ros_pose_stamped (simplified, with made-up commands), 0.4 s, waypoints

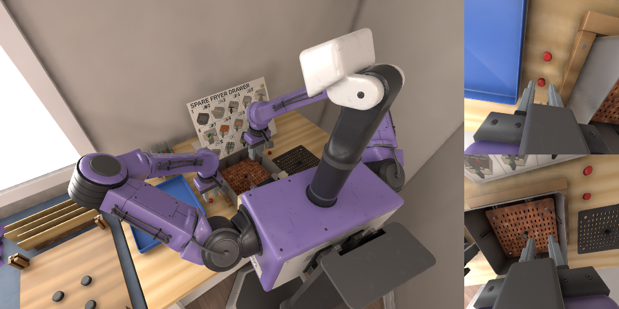R 418 -35 127, 0 0 -100, 17 -99 0, 28. L 355 191 41, 0 0 -100, 18 -98 0, 28. Base. Camera -137 299 796, 64 -26 -72, -39 -92 -1
right_pose: {position: {x: 0.4177, y: -0.0348, z: 0.1273}, orientation: {x: -0.996, y: -0.086, z: -0.001, w: 0.002}}
right_gripper: {position: 0.0280}
left_pose: {position: {x: 0.3553, y: 0.1908, z: 0.0415}, orientation: {x: 0.996, y: 0.089, z: 0.002, w: 0.002}}
left_gripper: {position: 0.0280}
base: {forward: 0.0000, left: 0.0000, turn_left: 0.000}

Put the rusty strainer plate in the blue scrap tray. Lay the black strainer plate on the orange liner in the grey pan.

right_pose: {position: {x: 0.4021, y: -0.1459, z: 0.1104}, orientation: {x: -0.996, y: -0.086, z: 0.000, w: 0.002}}
left_pose: {position: {x: 0.3654, y: 0.1446, z: 0.1217}, orientation: {x: 0.996, y: 0.089, z: 0.001, w: 0.001}}
